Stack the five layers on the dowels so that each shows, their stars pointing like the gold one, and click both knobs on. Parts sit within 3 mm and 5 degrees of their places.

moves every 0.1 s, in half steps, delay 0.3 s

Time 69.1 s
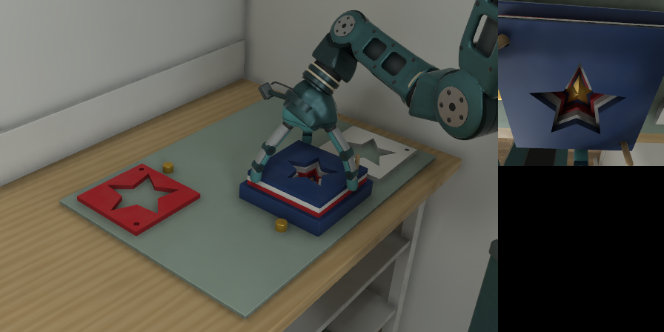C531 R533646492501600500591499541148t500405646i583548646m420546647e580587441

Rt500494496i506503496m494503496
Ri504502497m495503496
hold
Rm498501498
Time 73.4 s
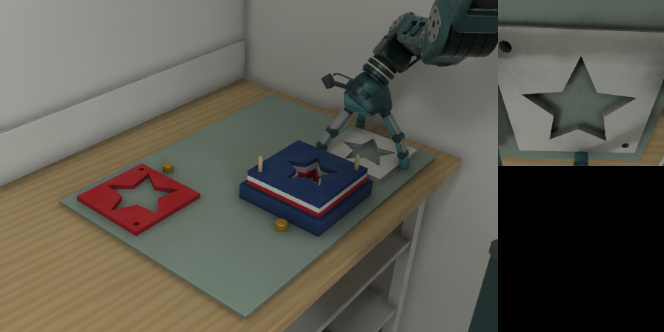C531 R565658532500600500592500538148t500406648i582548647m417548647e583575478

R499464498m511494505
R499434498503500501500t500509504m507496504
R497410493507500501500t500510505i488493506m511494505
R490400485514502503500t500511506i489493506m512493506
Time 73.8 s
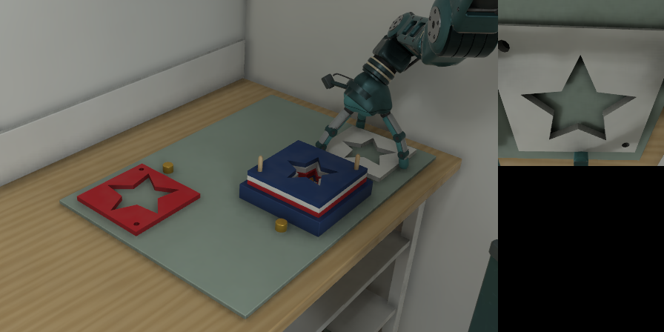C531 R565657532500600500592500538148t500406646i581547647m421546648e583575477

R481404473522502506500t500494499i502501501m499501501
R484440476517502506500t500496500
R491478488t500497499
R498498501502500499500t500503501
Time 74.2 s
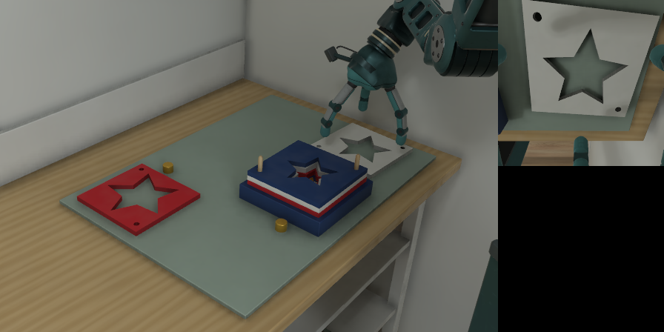C531 R564641531499600505593499538141t500418652i567539653m433539654e584580468

hold
hold
hold
R501520508495502498500t500499500i501501500m499501500
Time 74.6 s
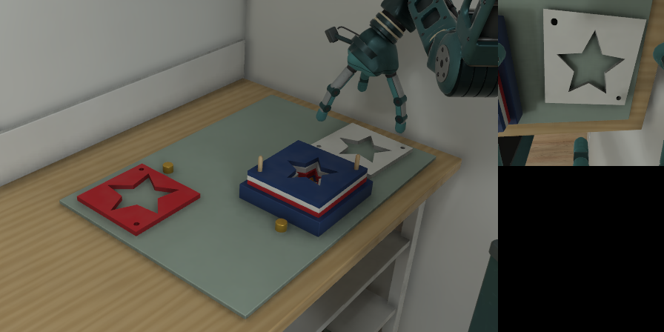C531 R561633528496599514593498537148t500415652i572541653m428541653e584583461

R504542520488506498500t500494497i506503497m494504497
R506558530486508497500t500488493i510506493m489506493
R506560532487508499500t500484489i514508489m486508489
R506548526488504498500t500487491i512507490m488507490
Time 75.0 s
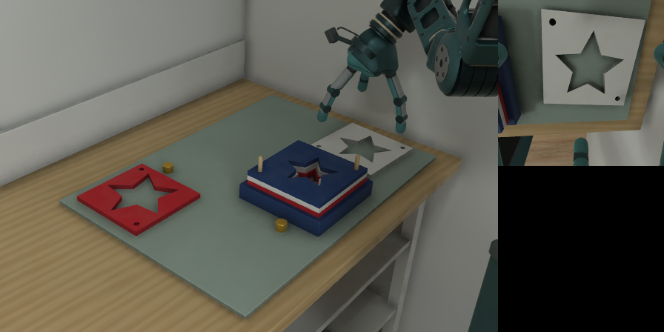C531 R562635528497599513593498537148t500416652i572542653m428542653e583582462

R504530516490504497500
R502514506495502498500
hold
hold
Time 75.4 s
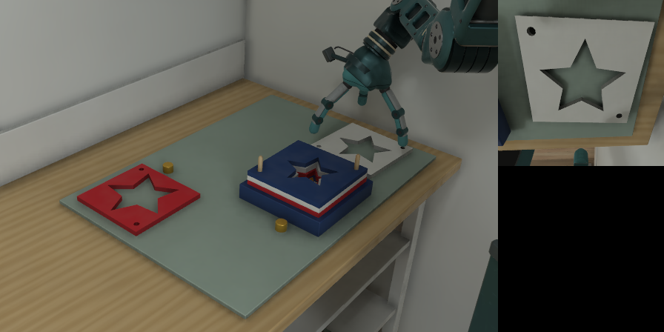C531 R563645533499600504595500532148t500402644i583548645m417548645e583578473

hold
R498512501
R498524501
R500534500
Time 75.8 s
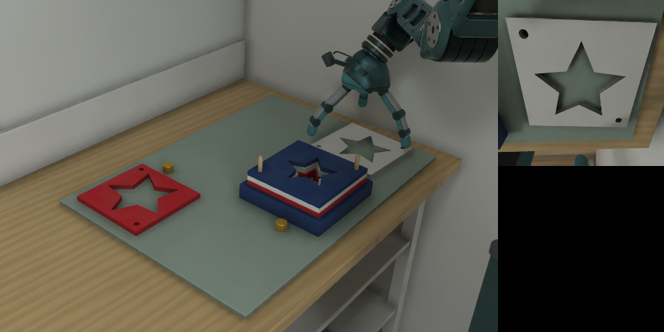C531 R563648535500600500595500531148t500397640i588551641m411551641e583576476

R500538500
R501536502
R501530502
R500518500
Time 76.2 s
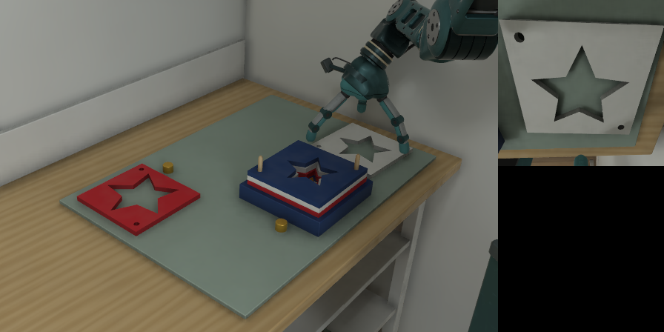C531 R563652535500600500595500531148t500397641i588551641m411551641e583575477

hold
hold
hold
Rt500505503i498499502m502499502
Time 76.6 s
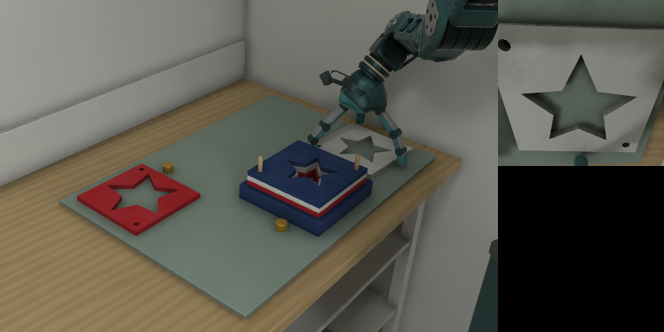C531 R563658535500600500595500531148t500397641i588551641m411551641e583573480

Rt500510507i493496506m507496506
Rt500513509i490494508m511494508
Rt500510507i490494508m511494508
Ri496498503m511494507
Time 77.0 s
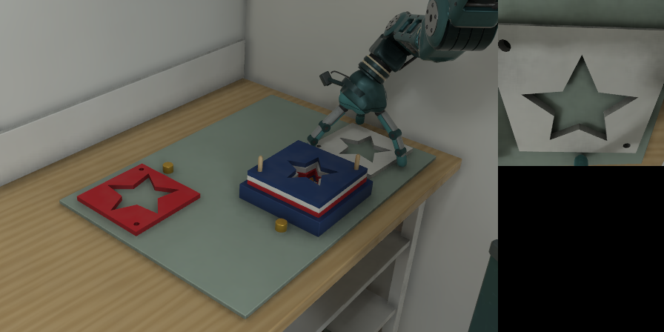C531 R563658535500600501595500531148t500398641i588551641m411551641e583573480

Rt500500499i497498501m502499501
Rt500503500i493496503m506497502
Rt500507502i488493505m510494504
R500498500500500500500t500509504m511494505
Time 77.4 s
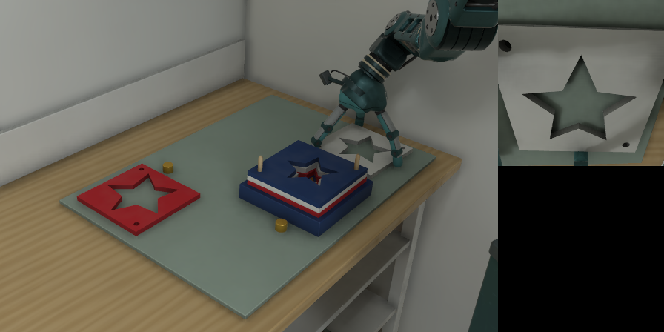C531 R563658535500600500595500531148t500406648i582548647m418547647e583573480

R500480500
R500456500
R499428498503500501500i489493505m508495504
R495410493507500501500i489493505
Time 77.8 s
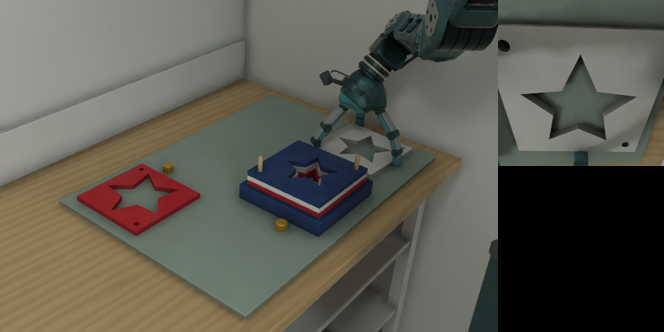C531 R563658535500600500595500531148t500406646i581547647m420546647e583573480

R489402483515500505500
R481404469524500506500
R470416452532502509500t500509503i490493505m507495503
R458428439536502514500i490493505m507495503
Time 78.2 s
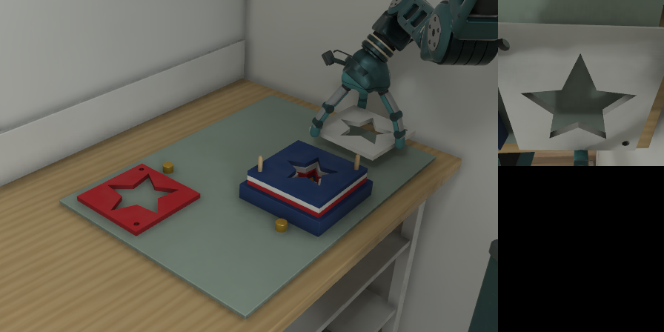C531 R563645534499600502595500531148t500406647i581547647m420546648e583577473

R448448424527500515500i490493505m507495503
R441466416516496513500i490492505m507495504
R435488412504494509500i490492505m507495504
R435504412494494507500i490492505m507495504
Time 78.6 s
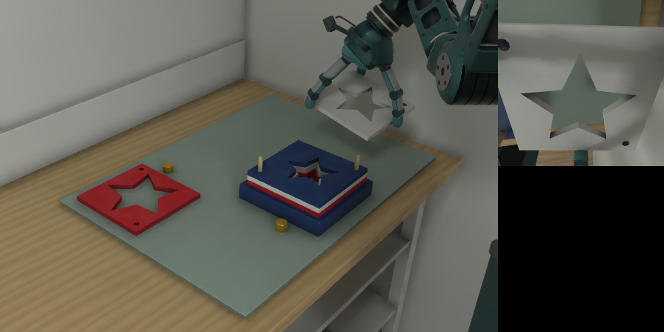C531 R557627526493597523595500530148t500406646i581547647m420546647e583585454

R437520418482494499500t500509504i491492505m507495503
R439530423473492491500i491492505m507495503
R449536437468492485500i491492505m506495503
R459538452469494482500i491492505m506495503
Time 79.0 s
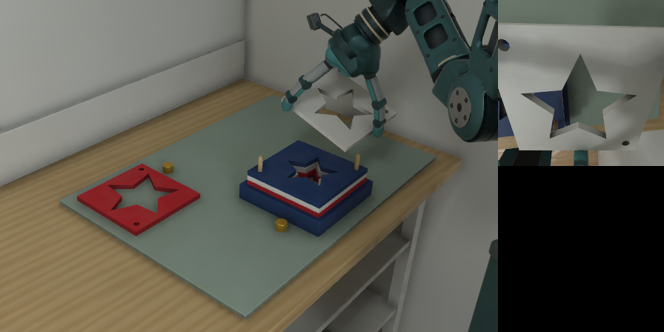C531 R544623509486595528594504533148t500406646i581547647m420546648e584588437

R473536470474496484500t501510504i491492505m506495503
R484530481483496490500i491491505m506495503
R494518491491498495500i491491505m506495503
R499506496t501510504i491491505m506495503
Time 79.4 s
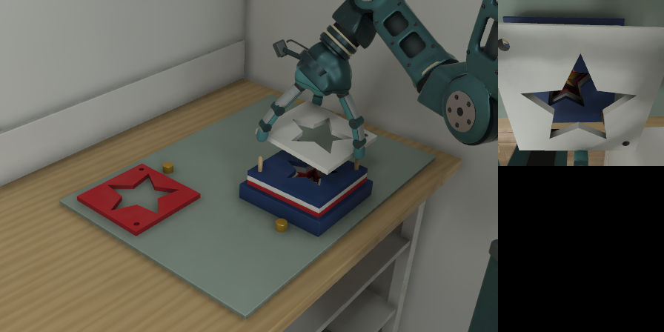C531 R534630494495600508593502537148t500406646i581547647m420546647e582588439

Rt501510504i491491505m506495503
Rt501510504i491491505m506495503
Rt501510504i491491505m506495503
R500504500502500499500i491491505m505495503
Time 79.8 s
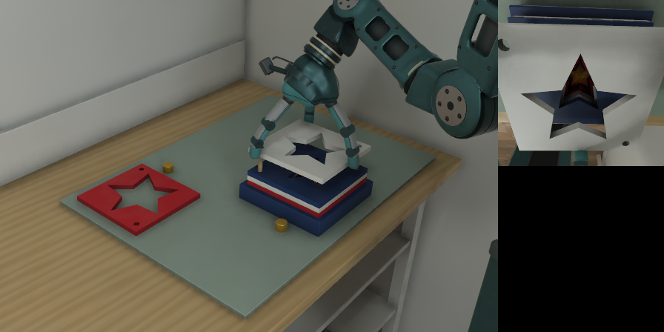C531 R532634492500600500592500538148t500406646i581547647m420546647e580587441

R502506499t501511504i491491505m505495503
R501508497501500497500i491491505m505495503
R500508500t501510504i491491505m505495503
R500510500t501510504i491491505m505495503
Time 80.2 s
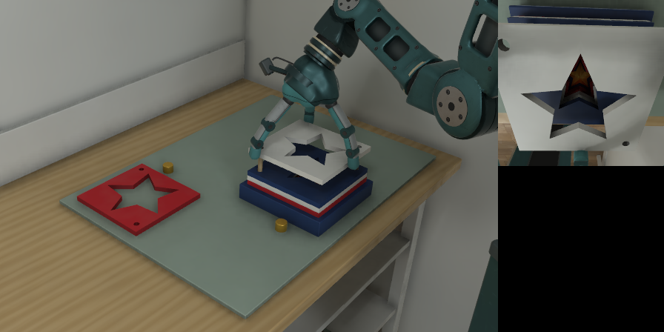C531 R532635492500600501593499538148t500406646i581547647m420546647e580587441

R501512502t501510504i491491505m505495503
R500518500t501510504i491491505m505495503
R500526500i491491505m505495503
R499530498t501510504i491491504m504495502
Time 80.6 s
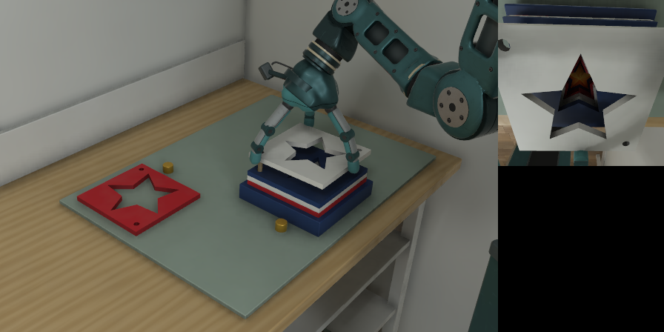C531 R532637491501600501593499538148t500406646i581547647m420546647e580587441

R501528497t501510504i491491504m504495502
R501518497t501511505i491491505m504495503
Rt501511504i491490505m504495502
R500502500t501511504i491490505m504496502
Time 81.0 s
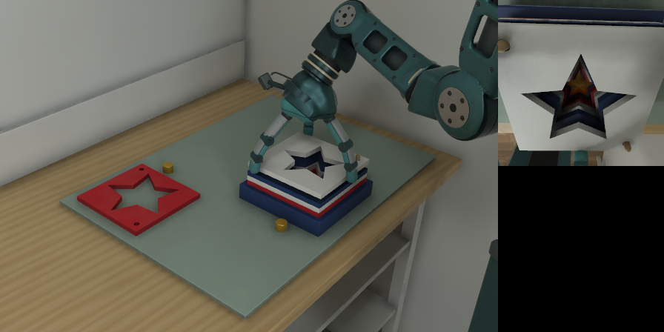C531 R532642492501600501593499538148t500407647i581547646m420546647e580587440

Rt501511504i491490505m504496502
Rt501508503i493493504m503497502
Rt500503502i498498502m501499501
Rt500499500i501500500m499500500
Rt500499499i501501499m499501499
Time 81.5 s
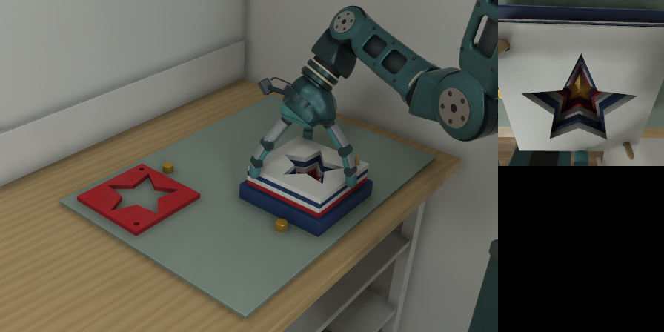C531 R532644492501600501593499538148t500407647i581547646m420546647e580588440

Rt500498498i501501498m498501498
Rt500498498i502501498m498501498
Rt500493495i505503496m494503496
Ri505503496m495503496
Rm495503496
hold
R500496500
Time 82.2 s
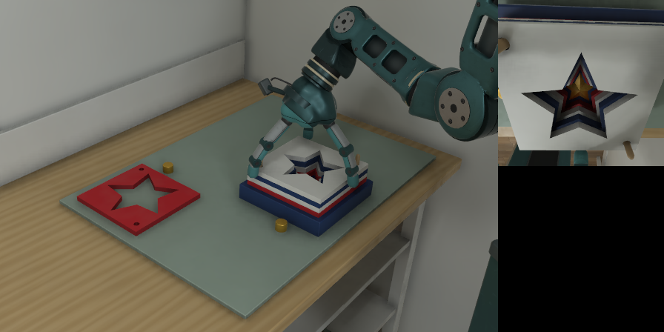C531 R532644491501600501593499538148t500402644i585549644m417548645e580588440

R495480498503498503500
R484462498507496508500
R457454494517486517500
R430458491527478526500
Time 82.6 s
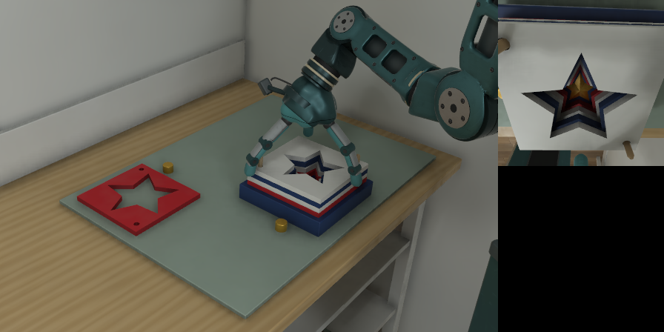C531 R532644492501600501592499538148t500398640i588551641m412551641e580588440

R411464488528472527500
R401470490523470525500
R395474490514472518500
R394478493507474512500
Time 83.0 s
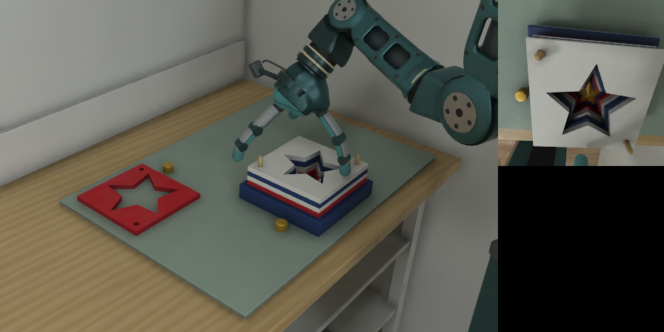C531 R526636491493599509590502544148t500398640i588551641m412551641e581588437

R394478493504476505500
R394480493503476501500
R393480491499478496500
R394482493494480490500
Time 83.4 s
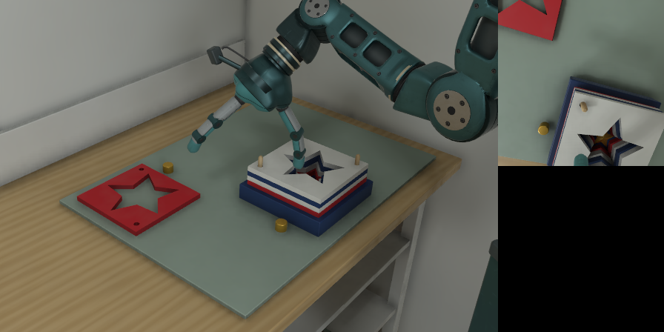C531 R503630489474594520577508563148t500398640i588551641m412551641e576587441

R397484496487482477500
R406486497483484468500
R426486497483488468500
R449492497487492473500
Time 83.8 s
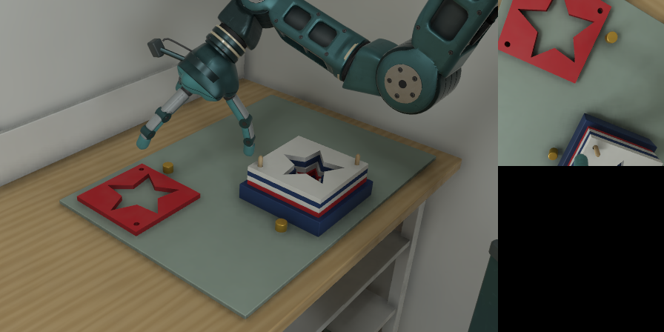C531 R481626487474595515566506575148t500398640i588551641m412551641e559581452

R471496497490496480500
R486496497493498488500
R495498498
hold
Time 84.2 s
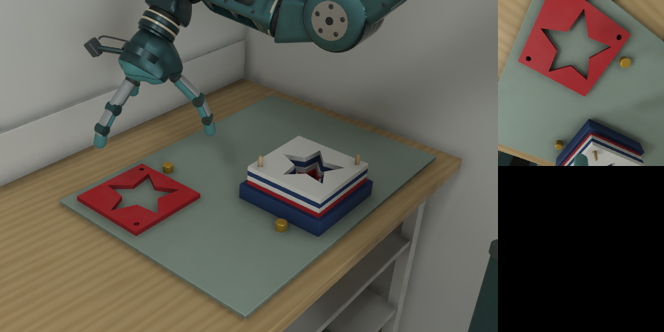C531 R465624486494600503560501580148t500398640i588551641m412551641e535565463

hold
hold
R500504500
R502514499e498514501
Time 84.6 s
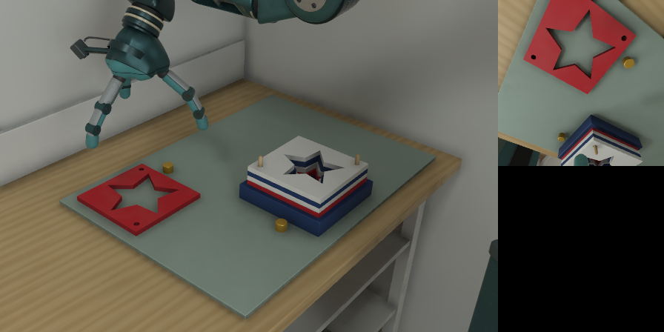C531 R463623485500600500559500580148t500398640i588551641m412551641e530558465

R502530499e498530501
R502548499e498540501
R501552502e496538501
R499544503e498538501
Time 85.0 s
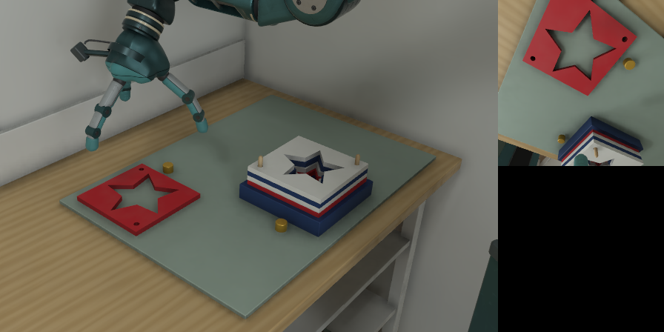C531 R463625485500600500559500580148t500398640i588551641m412551641e530559465

R498538501e498540501
R500540500e498540501
R500540500e498540501
R500538500e500542500
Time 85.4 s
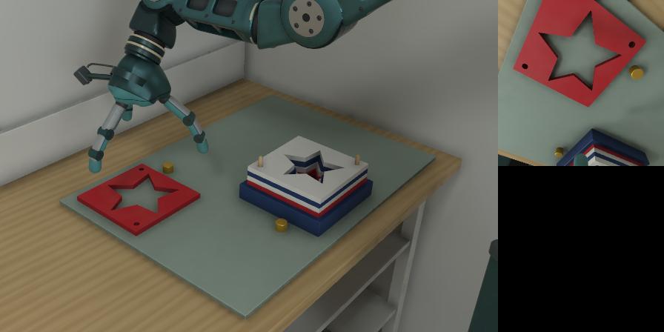C531 R463635486500600500559500580148t500398640i588551641m412551641e530567466

R500538500e500542500
R500538500e500542500
R500528500e500544500
Re500528500
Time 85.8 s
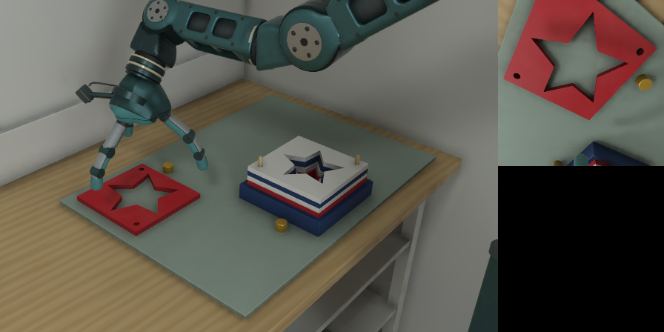C531 R463642486500600500559500580148t500398640i588551641m412551641e530575466

R502502499
hold
hold
hold
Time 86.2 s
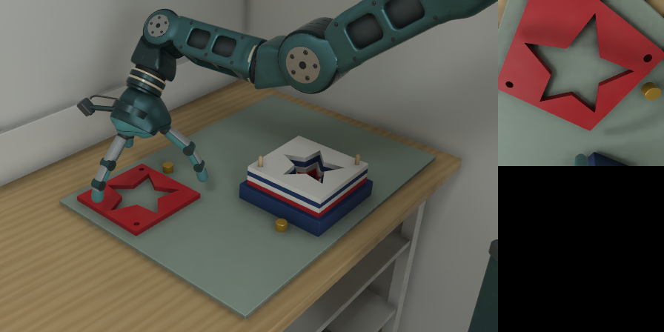C531 R463648486500600500559500580148t500398640i588551641m412551641e530583465

R500514500
R500526500500498500500
R500536500
R498540501
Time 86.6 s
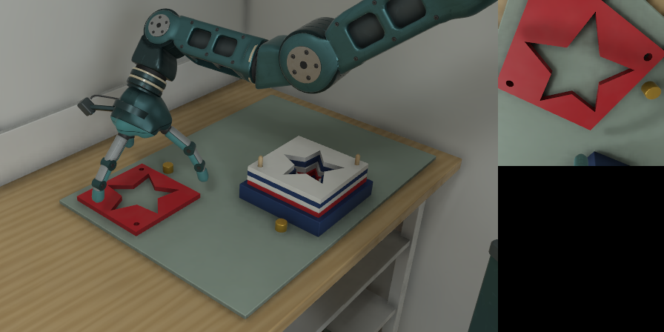C531 R463648485500600500559500580148t500398640i588551641m412551641e530583465

R498538501
R500530500
R500516500
hold
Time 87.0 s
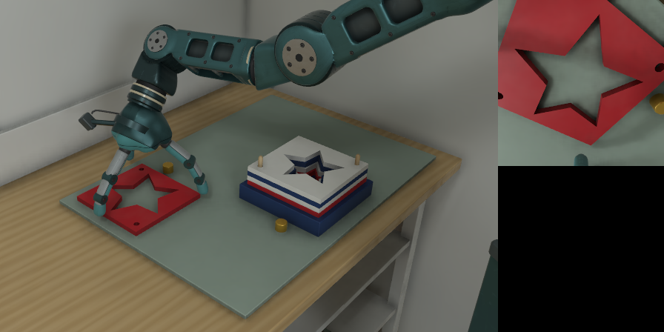C531 R463655485500600500559500581148t500398640i588551641m412551641e528581466

hold
hold
Rt500506505i495497504m504498504
Rt500512509i491495508m509495508
Rt500512509i490494508m509495508
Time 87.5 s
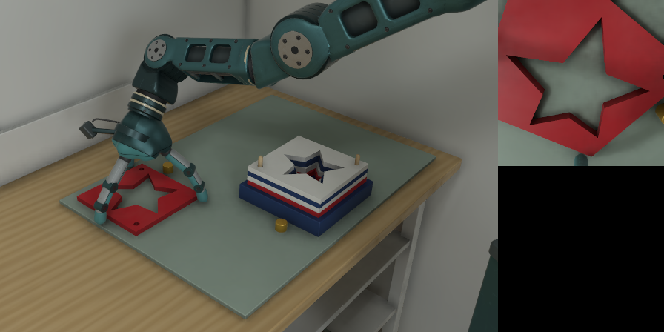C531 R463658485500600500559500581148t500398640i588551641m412551641e527579467

Rt500512507i490494508m511494508
Rt500509504i498499501m503498501
Rt500502499i495497502m507496503
Rt500504500i489494504m511493505
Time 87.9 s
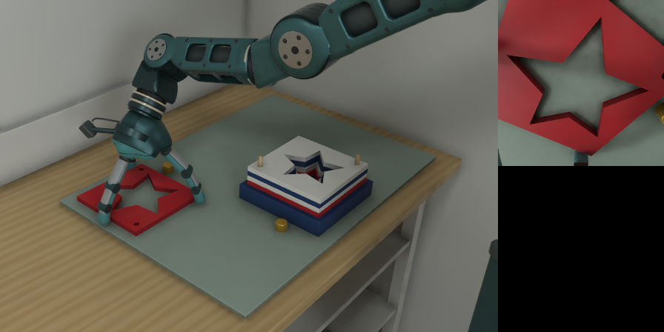C531 R463658485499600500559500581148t500406648i582547647m417548646e527579467

Rt500506501i485492506m515492506
Rt500507503
hold
Ri487493506m513493506
